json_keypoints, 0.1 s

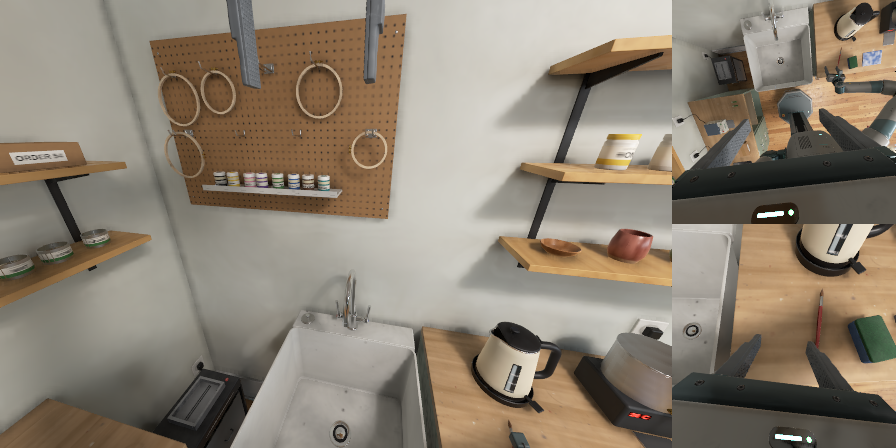R 512 -304 925, 56 -9 -83, -16 -99 0, 84. L 427 114 1771, 0 0 -100, 0 -100 0, 128. Head 13 22. Camera 146 19 1708, 90 20 -38, 22 -98 0
{"right": {"points": [445.6, -293.4, 1023.9, 520.5, -252.9, 924.6, 504.1, -355.4, 924.7]}, "left": {"points": [427.2, 114.3, 1890.9, 427.2, 40.5, 1770.8, 427.2, 188.5, 1771.0]}, "head": [0.220, 0.383]}

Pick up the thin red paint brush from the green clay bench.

{"right": {"points": [446.9, -298.9, 1023.8, 522.0, -258.9, 924.5, 504.8, -361.3, 924.5]}, "left": {"points": [426.4, 114.3, 1891.1, 426.6, 40.4, 1771.0, 426.6, 188.4, 1771.1]}, "head": [0.219, 0.383]}
